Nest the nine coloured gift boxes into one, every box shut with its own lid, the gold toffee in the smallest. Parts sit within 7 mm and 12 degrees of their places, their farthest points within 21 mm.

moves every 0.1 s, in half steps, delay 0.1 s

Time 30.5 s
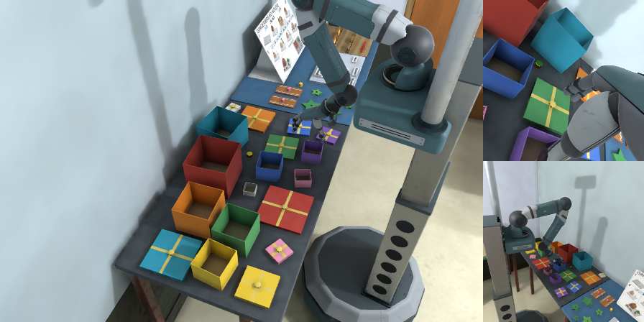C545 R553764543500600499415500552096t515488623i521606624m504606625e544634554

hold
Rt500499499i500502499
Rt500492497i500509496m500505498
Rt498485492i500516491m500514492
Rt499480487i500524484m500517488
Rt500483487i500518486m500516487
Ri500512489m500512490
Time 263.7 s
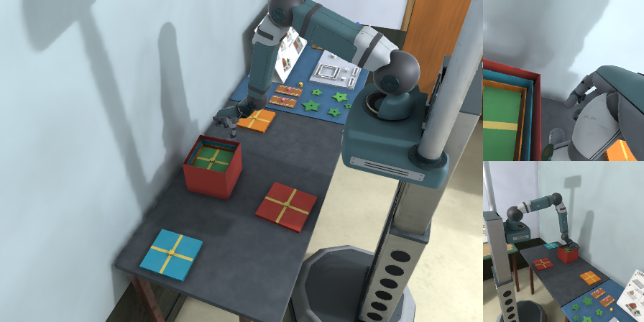C545 R474764550481598491432494573022t517521606i516573608m507543574e527631523

R548540597509506492500
R548542597509506492500
R547542596508504490500
R547542596509504489500
R547540596508504490500
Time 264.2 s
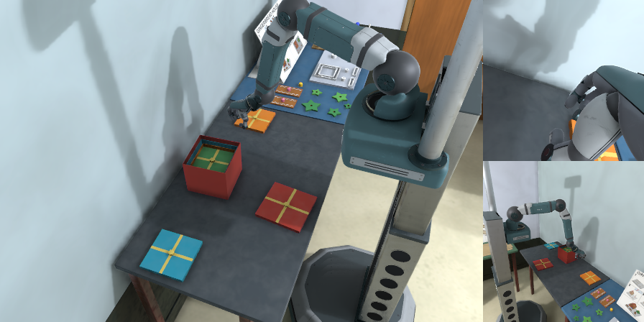C545 R486775575489599499435494576022t517521606i516573608m507543574e534641537

R548540597508504490500
R548542597508502490500
R547540593508502490500
R543536585508502490500
R538532574506500492500
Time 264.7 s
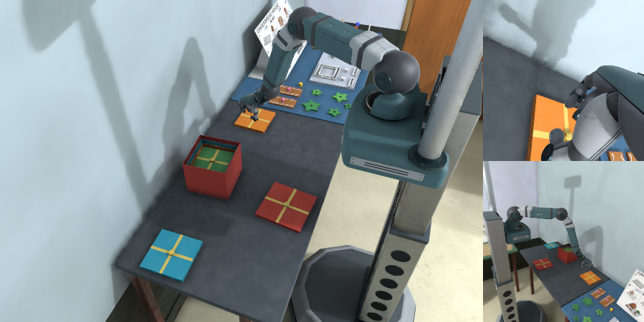C545 R498786600498600505437495577022t517521606i516573608m507543574e543655547

R529524555505500493500
R519516539
R510508520501500499500
hold
hold
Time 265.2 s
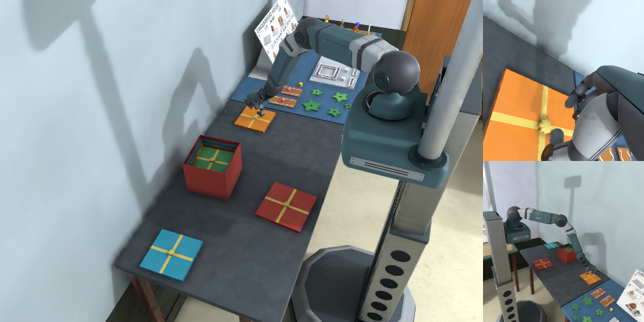C545 R504792613504600508437496578022t517521606i516573608m507543574e548665550

R501502499500500500500t500501500i500498500
R501516499t501505500i501495500
R501534499i501495500
R500542500t500504500i500495500
R500540500t500502500i501495500
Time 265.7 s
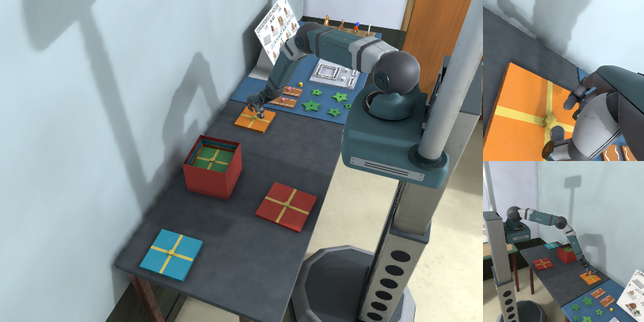C545 R504796613504600508437496578016t517525606i517568608m507543574e549669550

R500524500i501495500
Rt500497500i501495500
R500500500i500495500
Ri500495500
Ri500495500
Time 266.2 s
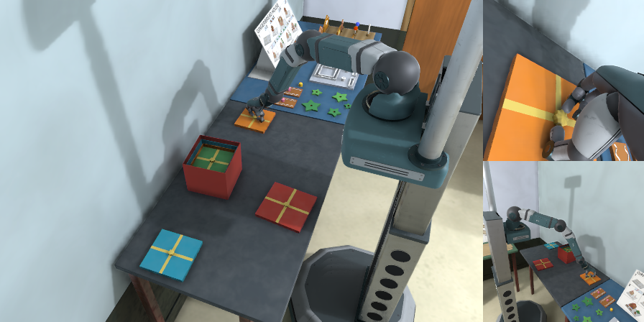C545 R504801613504600509437496578013t517524606i518561608m507543574e549675549

Ri501495500
Ri501495500
Ri501495500
Ri500495499
Rt500502500i500499499
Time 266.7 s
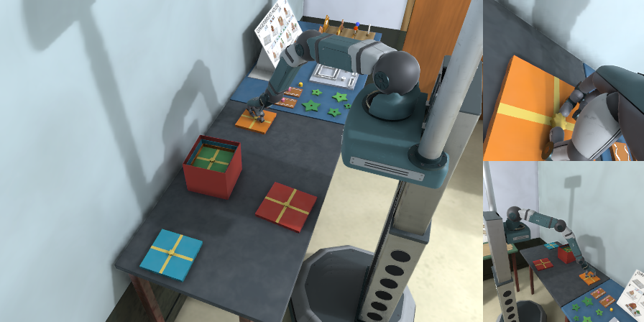C545 R504801613504600509437496578011t517523606i519555608m507543574e549675549

R500500500499502501500t500505499i500498498m500500498
R499496501495510507500m500500497
R498492504491518511500t500505499i501495498
R498494504491522514500i501494497m500500497
R498498504492522515500i501494497m500500497
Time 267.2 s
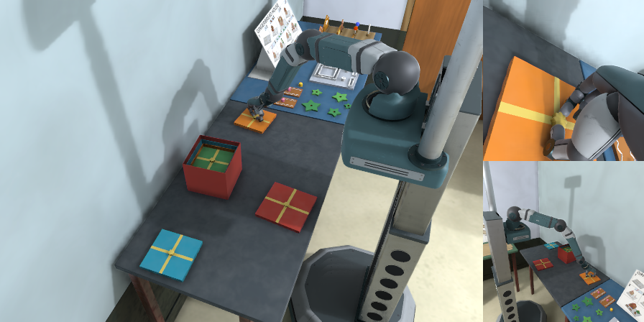C545 R504800613499600504444496583008t517527607i519556609m507543571e549674549

R498500504492522515500m500500497
R500500503491522517500
R501500501491524517500t500502498m500500497
R501500501492524518500
R500500500495522518500
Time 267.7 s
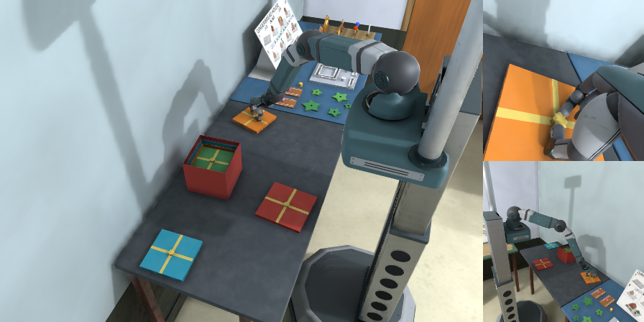C545 R503800614485599498463496593008t517527607i518556609m507543567e550675549

R500502500495522518500m500500497
R500502500496522520500
R500500500498520518500
R500500500498512513500m500501499
hold
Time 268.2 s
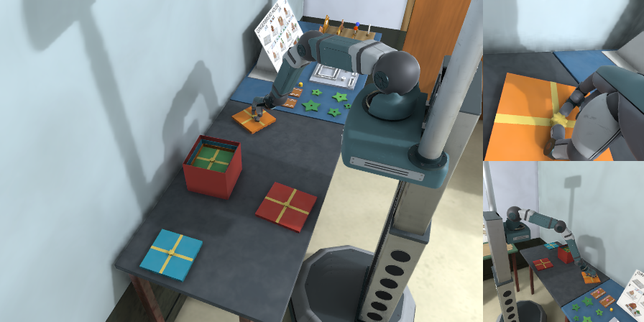C545 R502800614468595499482495598008t517527607i518556609m507543564e551676550

hold
R500500500500500500500
Ri501495498
R500498500t500501499i500498499
Rt500499500i500501500
R500498500t500496501i500503500
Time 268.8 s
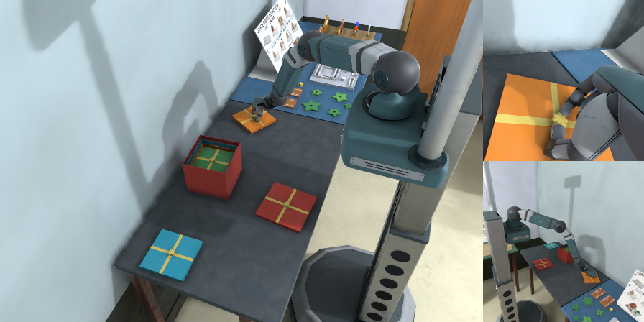C545 R502799614468595499483495598008t517527607i518556609m507544563e551676550

Rt499494500i499505499
Rt499493500i499512498m500499505
Rt500499499i499509499m500499507
R499500499t501506499i501494499m499499510
R499504496t501506499i501495500
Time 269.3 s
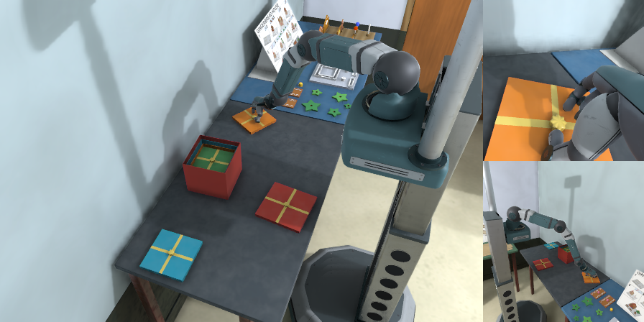C545 R502799614467595499483495598019t517521607i517567608m507543568e551676550

R498510491t501505500i501495500
Rt500505500i500495500
Rt500504500i500495500
R500502500t500504500i500500499
Rt500500499i500499498
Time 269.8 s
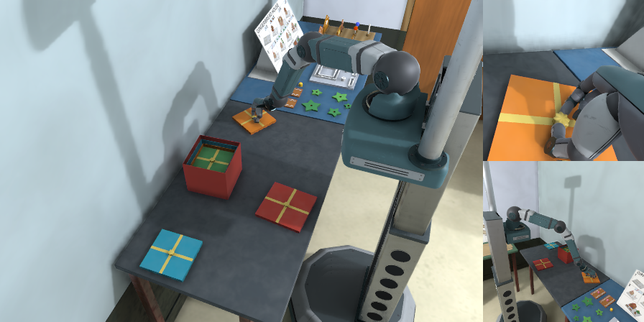C545 R502800613467594499483495598007t517528607i518559609m506543574e551676549

Rt500502499i501496498m500501499
Rt500502499i501494498m500500497
hold
Rt500503499i501494498m500500497
R499498499m500500497
R497486494500498500500m500500497
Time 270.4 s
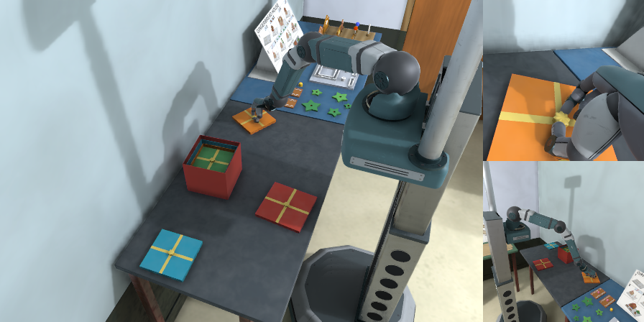C545 R502801613467594499483496598006t518530606i518559608m506543571e551677549

R494470487t500501498i501495497m500500497
R484452468500494500500t499500499i500496498m500500497
R474442448500490500500m500501498
R466436431500488500500m500501500
R461434419500486500500
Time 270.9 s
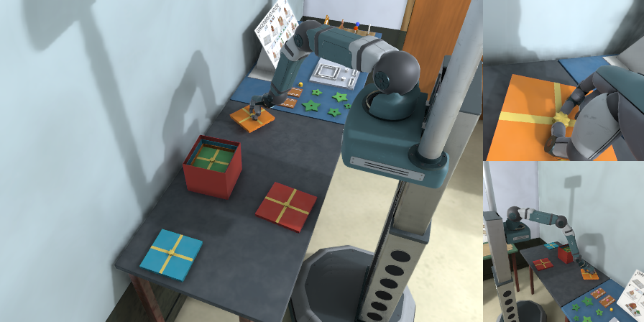C545 R499792606467595498479495598007t518529607i518559608m506544566e547665549

R459434413497486500500t500502499i501496498
R457434412497484500500i501495498m500500499
R456432413500484500500t500503498
R454432412500482500500i501494497m500500498
R456434410497482500500m500501498
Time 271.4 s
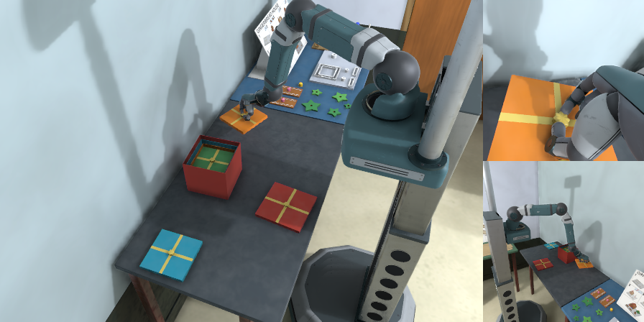C545 R490774585468594493466495594007t518530607i518559609m506544566e538644542

R456436410497482500500m500501498
R452448406499482501500m500500498
R449462400499480501500
R448480396499478501500
R448492393500478500500
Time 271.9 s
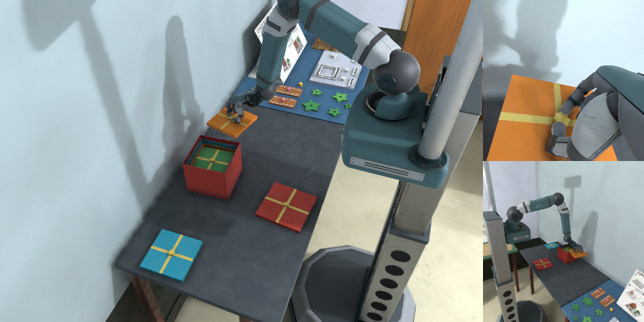C545 R479760561469594487451496587007t518530607i518559609m506545563e532628529

R450498392500476500500
R448500393500476500500
R452502400499480501500
R457504412497482500500
R469508433499486499500
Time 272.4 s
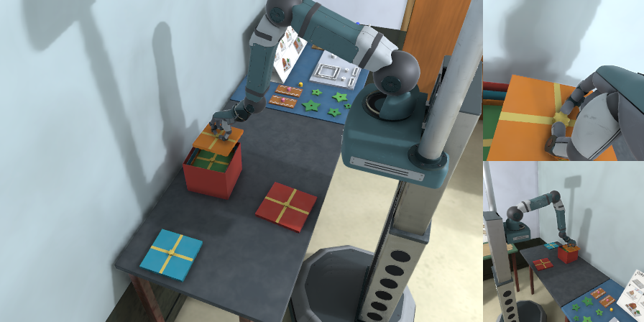C545 R467759534472594481435496575007t518530607i518559609m506545563e523627514

R478510452500490500500i501495497
R488508475t500501499i501496498m500500501
Rt500500499m500500503
hold
R499498499500500500500t499500499m500499503
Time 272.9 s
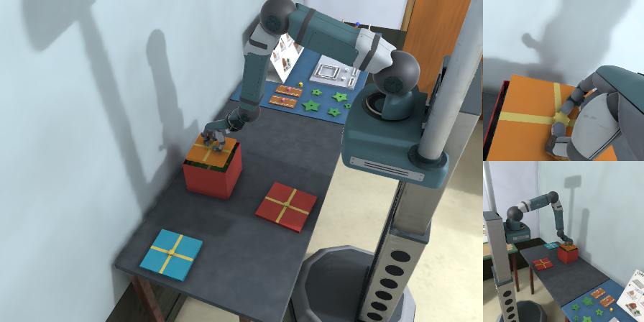C545 R462761524474594479429496570007t518530607i518559609m506545564e520628509

R499500499m500499502
R501504499501500504500
R501512499502500509500
R501522499504500507500
R500530500
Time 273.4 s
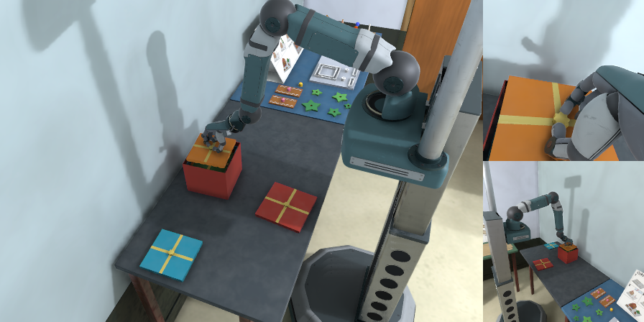C545 R462762523471594480429493570007t517529606i519558608m506543567e519630509

R500530500501500501500
R500526500
R503518500
R507514502
R504510502
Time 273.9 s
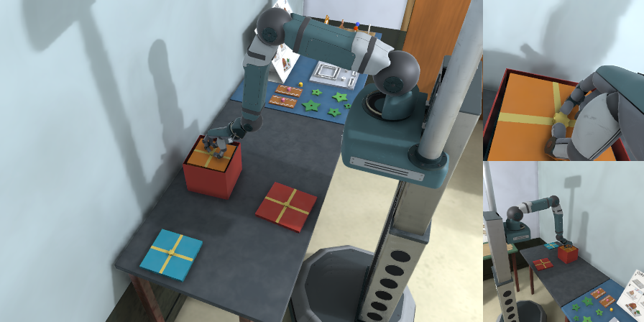C545 R462769523470593480429491570007t517529606i519558608m506543567e518637509

R501510501
R496508498
R494508497
R494506497499500501500
R496508498
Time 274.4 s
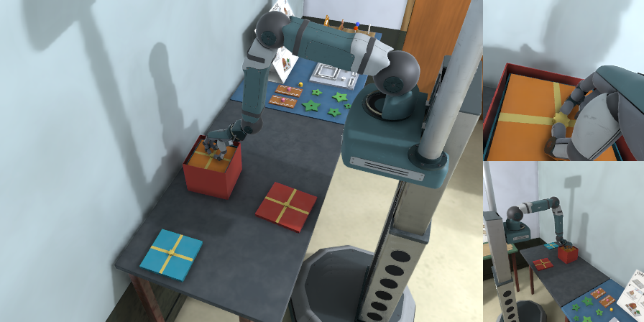C545 R462771523470593480429491570007t517529606i519558608m506543567e517639510

R500514500499500496500
R503518503498500491500
R504514502
R501506501
Rt500502499
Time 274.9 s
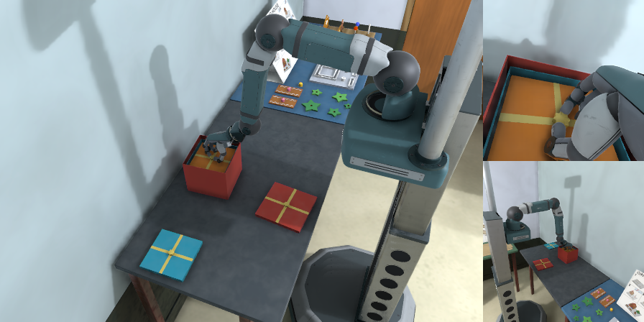C545 R462774523473594479429495570007t518529606i519559608m506543567e517641510

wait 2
R500502500t500501500i500499500
R500498500t500498500i500501500
R500490500t500496501i500503500
R500482500500500500500t499495500i500504499
hold
R500494500t499500500i499505500m500500503
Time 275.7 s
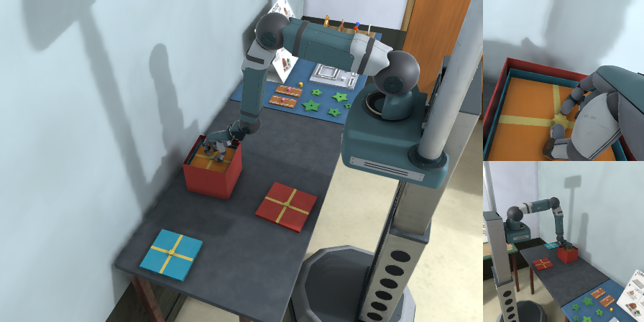C545 R462772523473594479429495570012t518526607i519561608m506544567e517639510

Rt500503500i499504500m500500505
Rt500503500m500500505
R500496500t500496500i499507500m500500504
R497484494500498500500
R492472483501494499500t499495500m500500502
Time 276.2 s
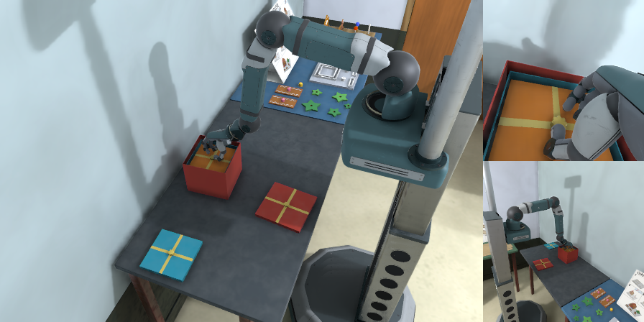C545 R462771523473594479429495570014t517526606i517567608m506543572e517639510

R483466458501488499500
R475466434503482497500
R466476412503478497500
R459488399503474497500
R457508393503472497500
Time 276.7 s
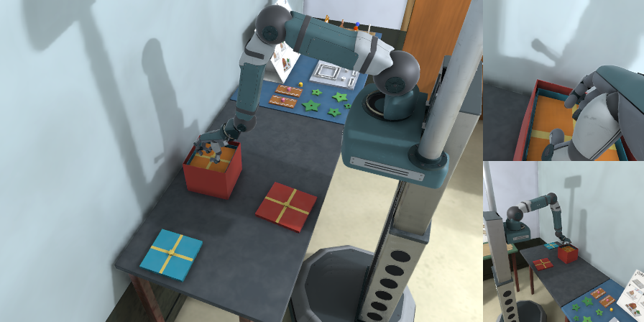C545 R457764511477595478421495561021t516521606i517572608m506543574e516632501

R457526393503472497500
R459540396503474497500
R459544399504474499500
R459546399504476499500
R461546398504476499500
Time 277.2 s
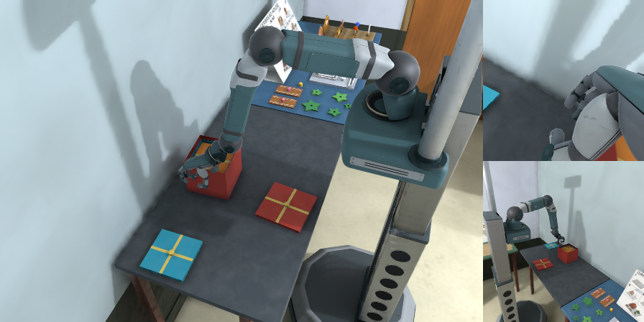C545 R446771484485596477408495540021t516521606i517572608m506543574e511639486

R462544399504476499500
R462544399504478499500
R461544401503478500500
R462544402503478500500
R464540408503480500500
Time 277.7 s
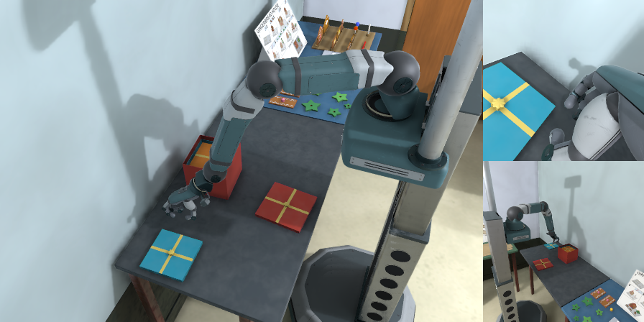C545 R436783458492597478402496519021t516521606i517572608m506543574e510655471

R468536418503484500500
R476528438503488500500
R485518457501492501500
R493508477501496501500
hold
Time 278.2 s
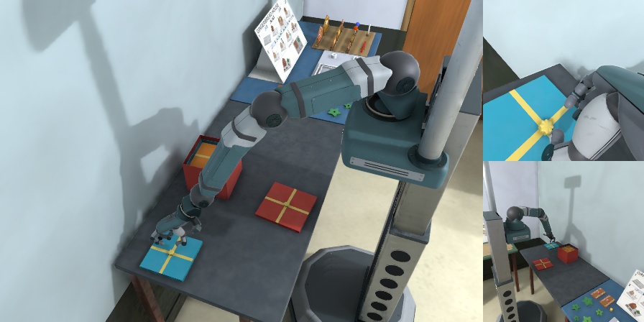C545 R429791439495598480400496505021t516521606i517572608m506543574e512671462

hold
hold
R500518503t501505500i500495500
R500536503
R500544503i501495500
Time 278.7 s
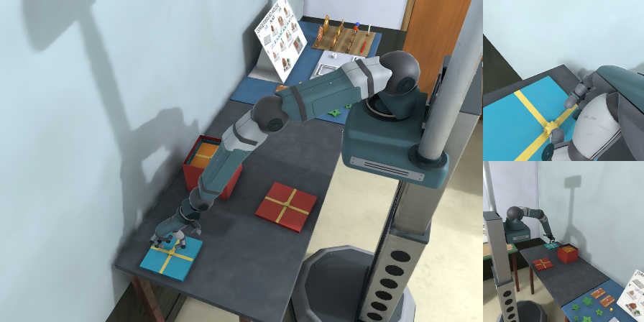C545 R429794439495598480400496505018t517523606i517570608m506543574e513673462

R499540501i501495500
R501526501t500501500i501495500
Rt499497500i500495500
Ri500495500
Ri500495500
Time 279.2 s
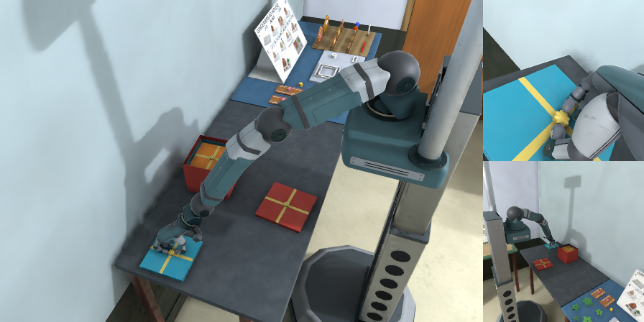C545 R429801439495598480400496505012t517526606i518563608m506543574e515683463

Ri501495500
Ri501494500
Rt500501500i500499499
Rt500503500i500498498m500500498
Rt501505499i501497497m500500497
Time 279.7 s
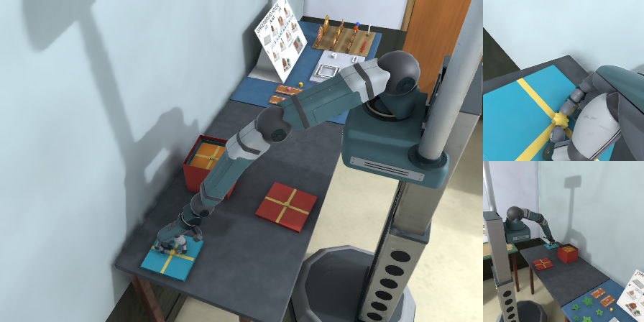C545 R429801439495598480400496505012t517524606i518558608m506543574e515683463

Ri501497498
R500500500501498501500t501504499i501496498m500500497
R497496500508492500500i500495499m500500497
R496492498514484501500t500501500i500496499m500500497
R496492498517478501500t499500500i500497499m500500497
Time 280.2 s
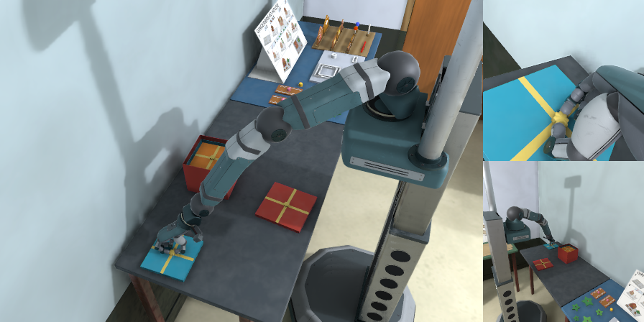C545 R429800439496599483400496500007t518528606i518558608m506543570e515683463

R499494499518478502500
R499498499518478502500
R499498499518478502500
R497498500518478502500
R497498500517478504500
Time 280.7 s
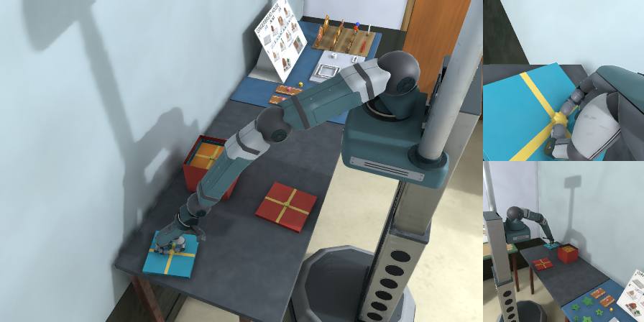C545 R428800439496600499402496479008t517528606i518558608m506543567e515682462

R500500500518478505500
R500500500517478506500
R501498499517478506500
R501498499517478506500
R499500499518478508500
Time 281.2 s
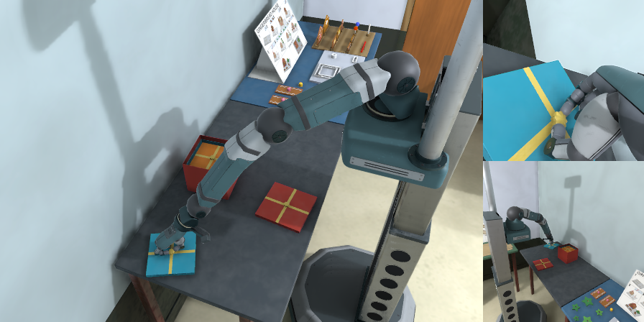C545 R428799440489598514410496457008t517528606i518558608m506543567e515682461

R499500499517478509500
R501500499517478509500
R501498499515480511500
R500498500510486508500
hold
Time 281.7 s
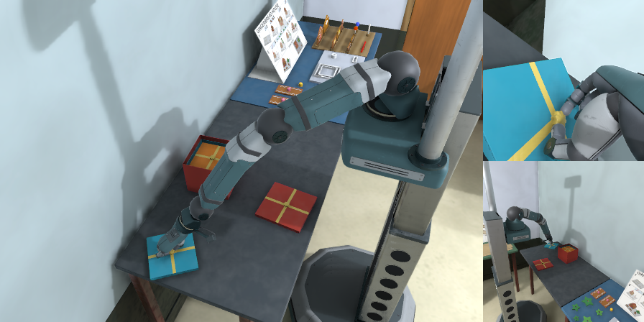C545 R428799440478595524419495442008t517528606i518558608m506543567e515682460

R500500500
hold
Rm500500501
R500498500i500499500m500500501
Rt500499500i500501500m500500499
R500498500500500500500t500496500i500503500m500500499
Rt499495501i499505500
Rt499496500
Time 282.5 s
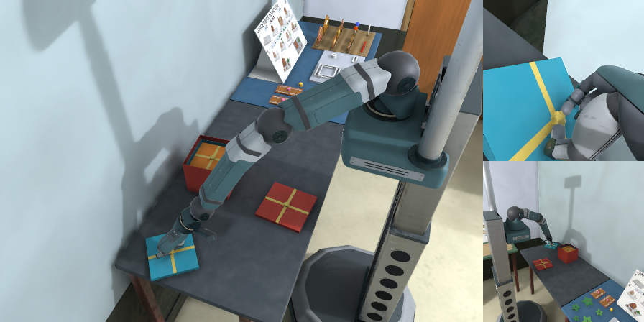C545 R428799439477594524419496441010t517526607i518559608m506543567e515682460

Rt500501500i499507500m500500503
Rt501506499i501494499m500500508
R503504503t501505500i501494500m500500507
R504510504t501505500i501495500
R504510504t501504500i501495500
